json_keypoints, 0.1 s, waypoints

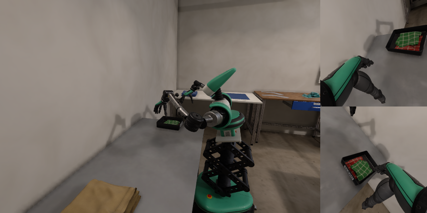R 406 -216 241, -1 0 -100, 90 44 0, 96, tips 15 -12 123, 21 105 124, 4 107 125, -13 107 122, -28 104 102. L 509 220 241, 0 1 -100, -83 56 0, 96, tips 15 12 123, 21 -104 125, 4 -106 126, -13 -107 122, -28 -105 102. Base. Camera 23 1377 681, 38 -88 -29, -92 -40 -1
{"right": {"points": [406.6, -215.9, 360.9, 353.9, -241.3, 241.2, 457.8, -189.8, 240.7], "thumb": [14.9, -12.0, 122.9], "index": [21.0, 105.2, 124.4], "middle": [3.6, 106.5, 125.5], "ring": [-12.7, 107.2, 121.7], "little": [-27.8, 104.4, 102.2]}, "left": {"points": [509.0, 219.3, 361.0, 461.4, 252.8, 241.1, 557.4, 187.8, 240.9], "thumb": [15.0, 12.4, 122.6], "index": [21.3, -104.3, 124.7], "middle": [3.7, -106.2, 125.6], "ring": [-12.7, -106.9, 122.0], "little": [-28.2, -104.7, 102.1]}, "base": [0.0, 0.0, 0.000]}

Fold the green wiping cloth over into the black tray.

{"done": true}
